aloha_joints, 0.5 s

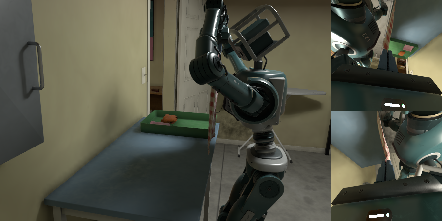R joints 145 54 -80 111 -24 94 -9, 214 -130 487, -4 47 -88, -100 -1 4, 2. L joints 127 48 -57 110 -32 101 2, 215 128 489, -2 -47 -88, 100 -1 -2, 3. Torso joints 457. Base. Camera 137 1331 561, 22 -94 -25, -97 -23 2
[2.218, 0.846, -0.990, 1.928, -0.558, 1.754, 0.039, 0.02, 2.526, 0.936, -1.392, 1.936, -0.427, 1.648, -0.162, 0.02, 0.457, 0.000, 0.000, 0.000]

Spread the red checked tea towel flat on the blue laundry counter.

[2.195, 0.908, -0.955, 2.077, -0.508, 1.675, 0.089, 0.05, 2.531, 0.991, -1.360, 2.070, -0.389, 1.585, -0.101, 0.01, 0.457, 0.000, 0.000, 0.000]
